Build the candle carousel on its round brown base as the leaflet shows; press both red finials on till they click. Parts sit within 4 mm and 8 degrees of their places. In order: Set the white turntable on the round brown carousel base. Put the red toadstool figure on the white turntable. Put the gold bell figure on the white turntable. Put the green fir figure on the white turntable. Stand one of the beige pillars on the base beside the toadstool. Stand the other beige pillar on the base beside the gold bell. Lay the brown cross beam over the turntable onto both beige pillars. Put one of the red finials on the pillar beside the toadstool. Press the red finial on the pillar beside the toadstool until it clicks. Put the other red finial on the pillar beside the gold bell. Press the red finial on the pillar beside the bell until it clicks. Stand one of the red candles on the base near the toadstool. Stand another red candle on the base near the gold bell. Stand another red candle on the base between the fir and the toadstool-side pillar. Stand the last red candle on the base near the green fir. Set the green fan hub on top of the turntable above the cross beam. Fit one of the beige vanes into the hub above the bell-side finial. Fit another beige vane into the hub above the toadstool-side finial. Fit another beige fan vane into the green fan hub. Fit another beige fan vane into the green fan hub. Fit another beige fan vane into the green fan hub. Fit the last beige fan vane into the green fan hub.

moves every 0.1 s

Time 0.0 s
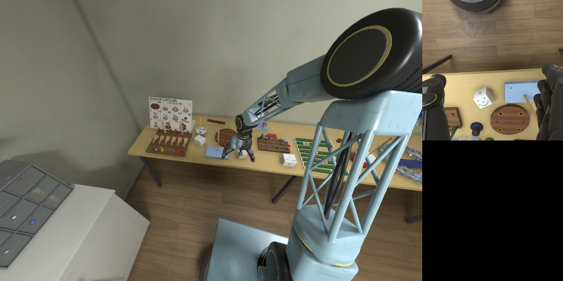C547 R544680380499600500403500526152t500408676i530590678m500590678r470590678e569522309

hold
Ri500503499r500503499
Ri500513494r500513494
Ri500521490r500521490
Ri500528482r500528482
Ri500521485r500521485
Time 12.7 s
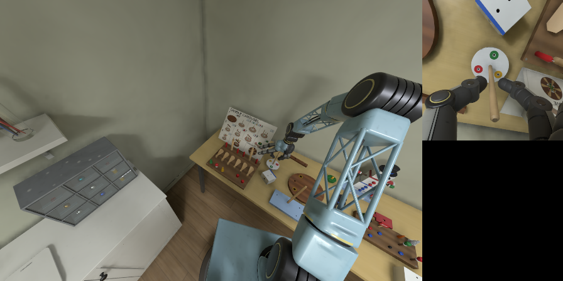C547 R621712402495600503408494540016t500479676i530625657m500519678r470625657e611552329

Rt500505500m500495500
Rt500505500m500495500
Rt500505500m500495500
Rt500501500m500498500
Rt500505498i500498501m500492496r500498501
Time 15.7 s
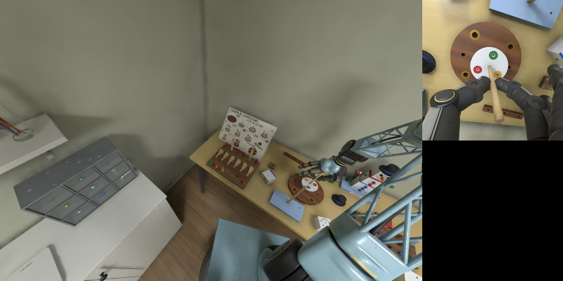C547 R665700355491600504411490545004t500486675i530598675m500513678r470598675e633540292

R502510497
hold
R500501501
hold
R500500500
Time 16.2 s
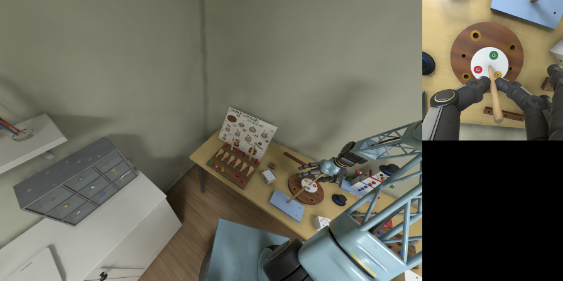C547 R666702354491600504411490545004t500486675i530598675m500513678r470598675e634541293

R500501500
R501505502
R503509503
R502509503
R501507501501500500500
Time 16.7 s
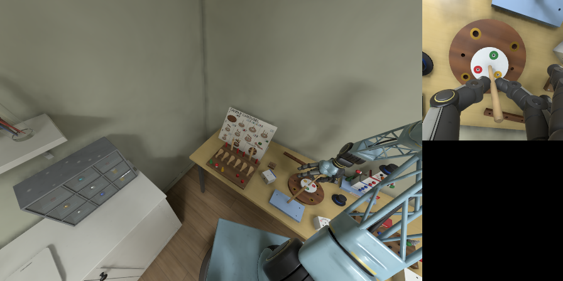C547 R666706356491600504411490545004t500486675i530598675m500513678r470598675e635543295

hold
R500501499
hold
hold
R499501500
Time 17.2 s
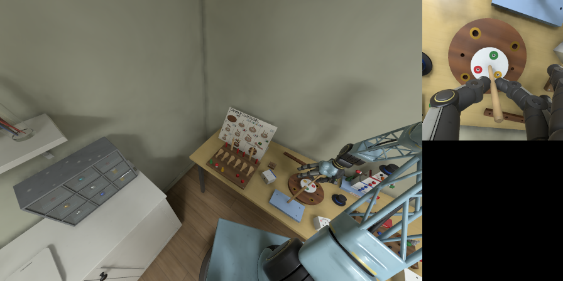C547 R666706355491599505411490545004t500486675i530598675m500513678r470598675e636544294

R499504500
R500506500
R500507500
R500507500
R500507500
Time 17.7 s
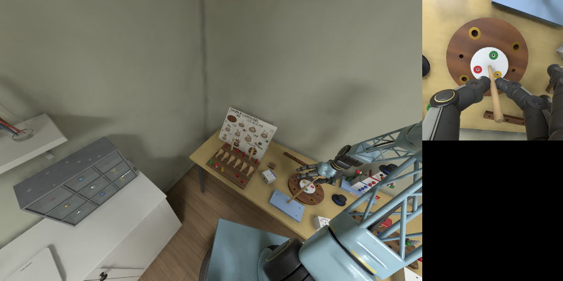C547 R666710356491599505411490545004t500486675i530598675m500513678r470598675e637546296

R500507500
R500506500
R500503500500499499500
hold
R499501500500500500500
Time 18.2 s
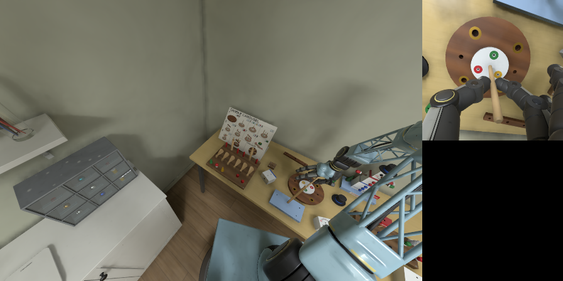C547 R667712355492600505411491544004t500486675i530598675m500513678r470598675e638547297

hold
Rt500510496i500499500m500483493r500499500
Rt500503499m500494498
R500500500t500499500i500501500m500501500r500501500
Ri500501500r500501500
Rt500499500
Rt500499500m500500499
Rt500497500m500502500
Rt500492500i500509495m500507500r500509495
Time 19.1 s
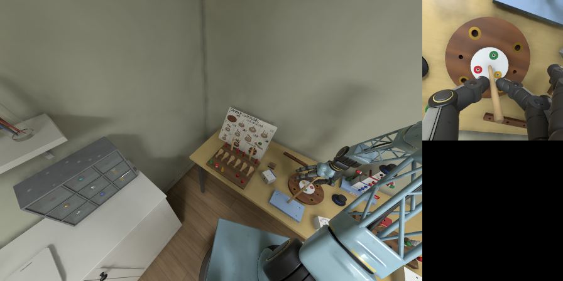C547 R666712355492600505411490544009t500483676i530598676m500515678r470598676e638547297

Rt500488500i500515491m500511500r500515491
Rt500487500i500515490m500512500r500515490
Ri500513491m500509500r500513491
Ri500513490r500513490
Ri500511491r500511491
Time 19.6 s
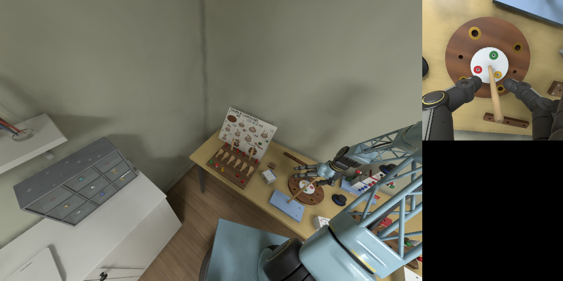C547 R666712355492600505411490544036t500469676i530619662m500529678r470619662e638547297

hold
R500499500i500504497r500504497
R500492499
R501484499i500501499r500501499
R502471498
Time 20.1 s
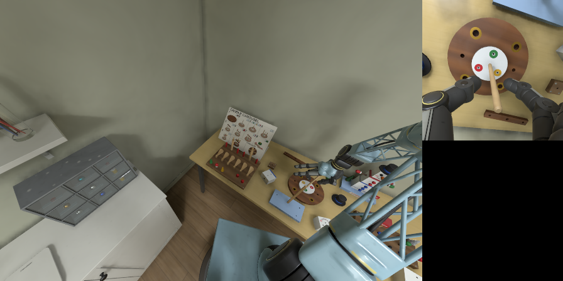C547 R667707355492600505411490544037t500469676i530624657m500529678r470624657e637545295

R503462498
R504459498
R502462498
R494471501
R483480504499501500500
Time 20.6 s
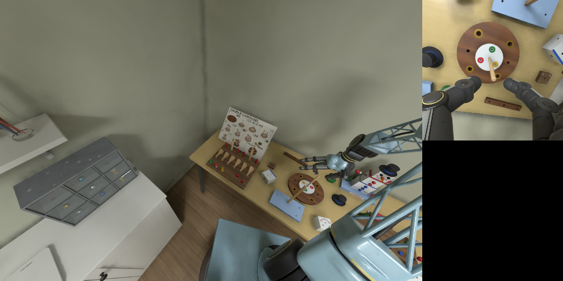C547 R666689355492600505411490544037t500469676i530624657m500529678r470624657e629534287

R465488510500502500500
R450494515501504499500
R440499517501507499500
R437503518502509499500
R441505517502511498500
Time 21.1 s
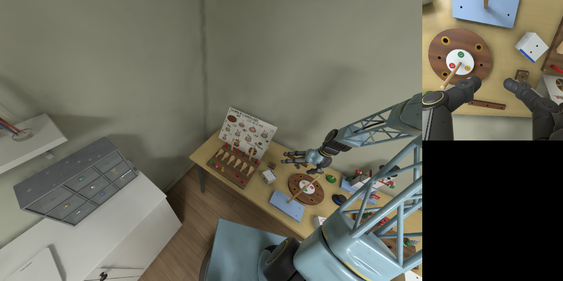C547 R641687362494600507416491553037t500469676i530624657m500529678r470624657e614527292

R446506515502511498500
R447506515503511498500e473494514
R448507515503511498500e478496512
R448507515502511498500e478498514
R448508515502511498500e476500517
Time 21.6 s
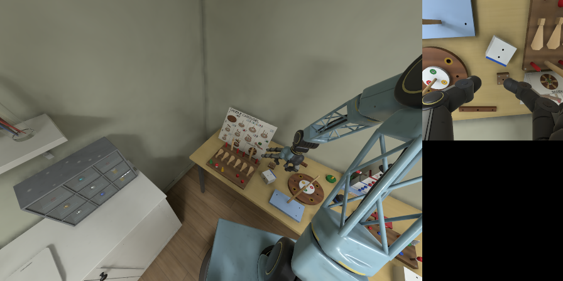C547 R614691370501599512428492569037t500469676i530624657m500529678r470624657e599525301

R449508515502511498500e473501518
R451508514502511498500e470502520
R452508513502511497500e469503520
R452508513501511497500e468504520
R451508514501511498500e467506521
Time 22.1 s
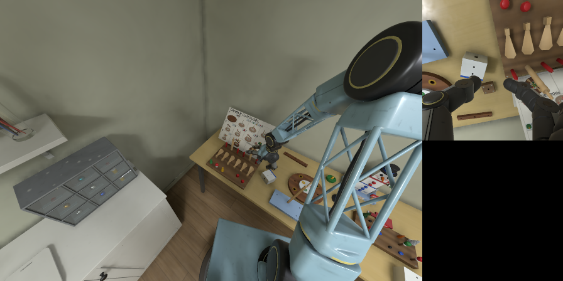C547 R585695378509599513445494583037t500469676i530624657m500529678r470624657e583526311

R450508515502511498500e468507520
R451509514502511497500e471509520
R450509514501511497500e475511521
R449509515501511497500e477513521
R447509516501512497500e470515522
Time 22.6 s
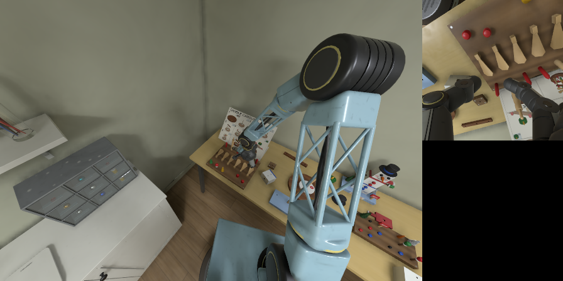C547 R559700385517598512462495592037t500469676i530624657m500529678r470624657e568531322

R446509516501512497500
R443510516501512497500
R440512517501512497500
R438513519501511497500
R438515519500509497500e462527522
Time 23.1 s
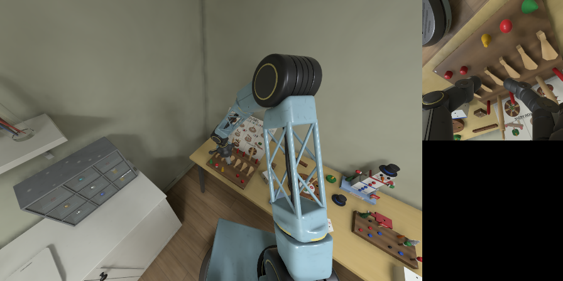C547 R528706394526596508483496598037t500469676i530624657m500529678r470624657e547541333

R445516516500506498500
R458516512
R472515508
R487514503
R497511501
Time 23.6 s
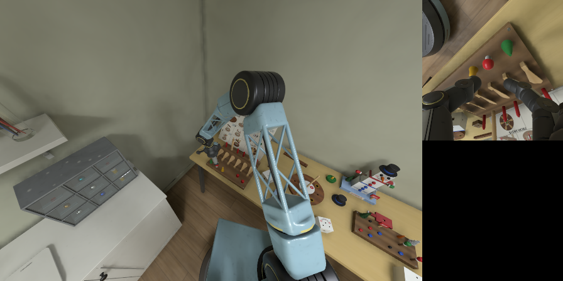C547 R512715399527596507487497599037t500469676i530624657m500529678r470624657e534553341

hold
hold
hold
hold
R501508497500501500500
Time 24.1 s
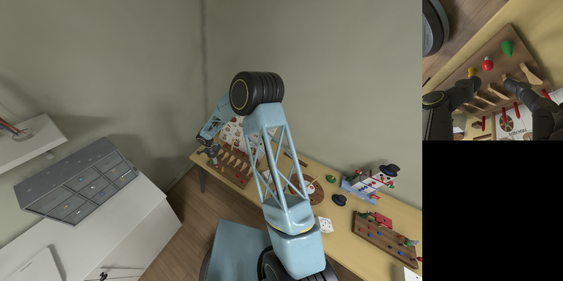C547 R512715399527596508486496599037t500469676i530625657m500529678r470624657e534553342

R502516495
R502518495500501499500
R501514496
R501515497
R501519499
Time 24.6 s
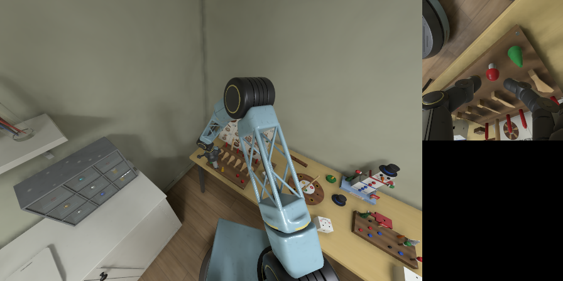C547 R513723397528596507488496599037t500469676i530625657m500529678r470625657e530558344

R500518500
R500513500
R500507499
hold
hold
hold
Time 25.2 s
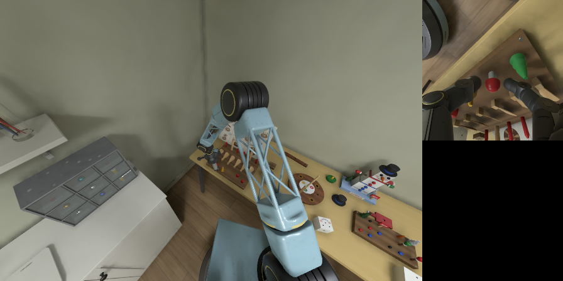C547 R512729397528596507488496599037t500469676i530625657m500529678r470625657e528562346

hold
Rt500501500m500499500
Rt500505500m500495500
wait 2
Rt500504500m500495500
Rt500504500m500495500
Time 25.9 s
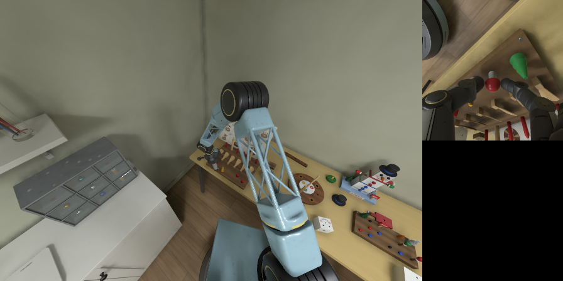C547 R512729397528596507488496599026t500474676i530625657m500523678r470625657e528562346

Rt500504500
Rt500501500m500500501
Rt500502499i500499501m500495498r500499501
Rt500506498i500494505m500489496r500494505
R501498500t500509497i500493506m500484494r500493506
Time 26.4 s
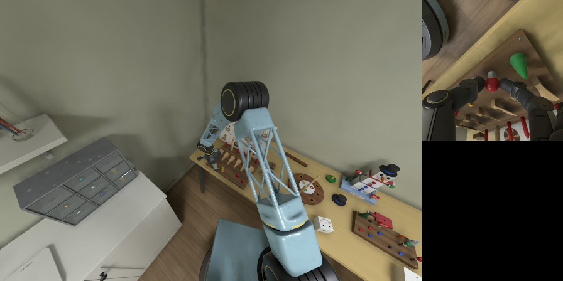C547 R512729397528596507488496599022t500476676i530623658m500521678r470623658e528562346

R501490500i500492506m500486495r500492506e508494498
R500483500t500510497i500492506m500486495r500492506
R501486500i500492506r500492506
Ri500492505r500492505
Ri500492505r500492505
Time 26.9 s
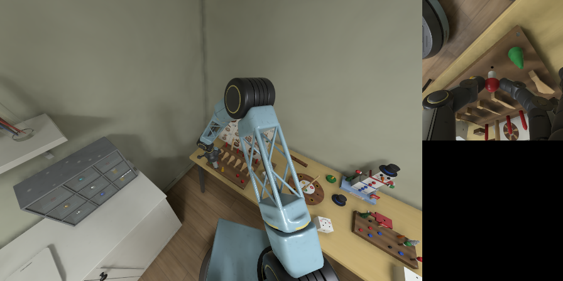C547 R513724397528596507488496599021t500476676i530610668m500520677r470610668e531559345

Ri500492505r500492505
R500498500i500492505r500492505
R500492500i500492505r500492505
R501484501i500491504r500491504
R508471501500502500500
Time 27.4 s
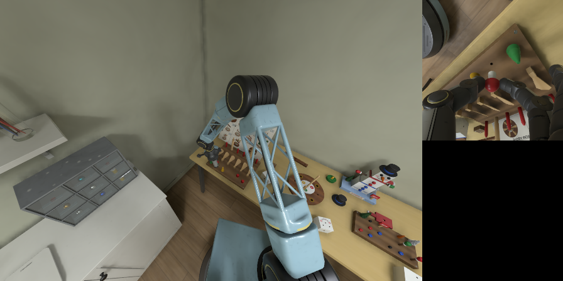C547 R513719397528596507488496599021t500476676i530598675m500520677r470598675e532556343

R517461502499504500500i500495502r500495502
R531457504499508500500
R544460506500513500500
R553469507500519500500
R559477508499523500500e535489495
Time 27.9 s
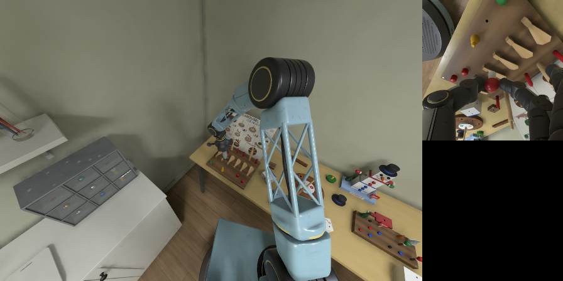C547 R533700400528596501511496599021t500476676i530595676m500520677r470595676e545544336

R562484509499527500500e535496500
R565488509499531500500
R565491506500532500500
R565493505500532500500
R565493501500532500500
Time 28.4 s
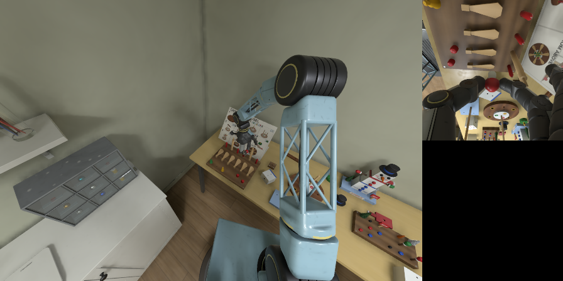C547 R567694403523596485563497578021t500476676i530595676m500520677r470595676e562543336

R565494498500532500500
R565493494500531499500e533502499
R565493490500531499500e534501497
R565492487500532500500e532500494
R563493484500532500500
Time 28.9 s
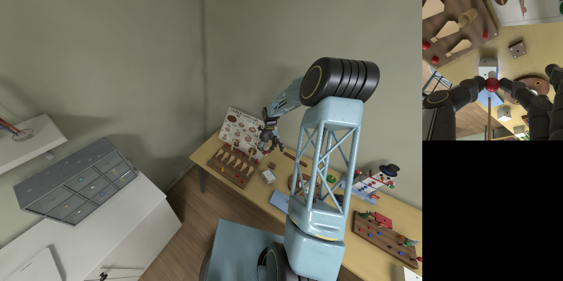C547 R597691399513596475593497535021t500476676i530595676m500520677r470595676e579544334

R562493481500532500500
R562493478500531500500
R562493475500531500500
R560493474500532500500
R559493472500532500500e532499485
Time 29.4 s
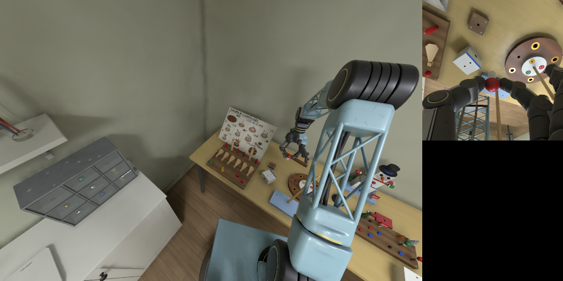C547 R629687388496596472597497477021t500476676i530595676m500520677r470595676e594544330

R558494470500532499500e532500484
R558497468500532499500e531501485
R557501467501531500500e530504487
R555507467501531500500e531507489
R553515466500530500500
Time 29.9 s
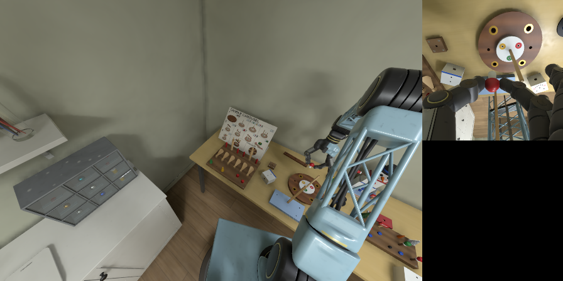C547 R662688370481596481564497423021t500476676i530595676m500520677r470595676e611545322

R546526467500526499500
R536536470500522499500
R522546475500517500500
R512552479500513500500
R502550486501508499500
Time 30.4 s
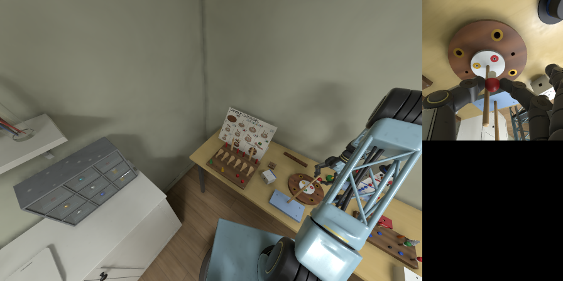C547 R676707357475596487536497407021t500476676i530595676m500520677r470595676e627557322

R496541491501504499500
R494528495
R496518497
R498508499
hold
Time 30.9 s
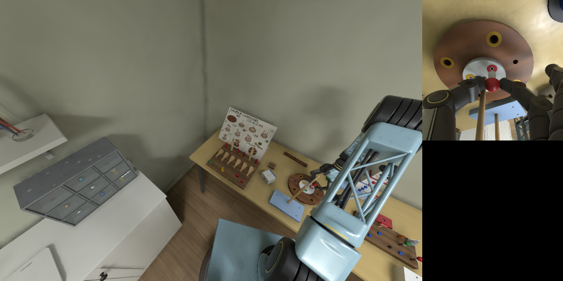C547 R674721354475596489533498406021t500476676i530595676m500520677r470595676e631564325

hold
hold
R500502500500500501500
R501504500500500502500
R501506500
R501506501
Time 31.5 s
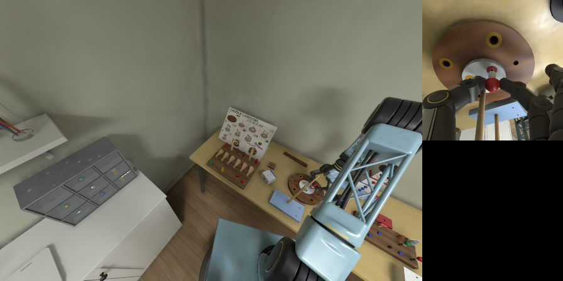C547 R674723354474596489533498406021t500476676i530595676m500520677r470595676e632565325

R500506501e504504499
R500506501
hold
hold
hold
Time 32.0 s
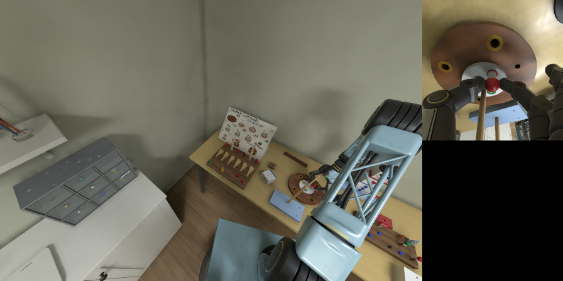C547 R674725355474596489533498406021t500476676i530595676m500520677r470595676e633567325

hold
Rt500507498m500490497
Rt500502499m500497499
Rt500499500m500501500
hold
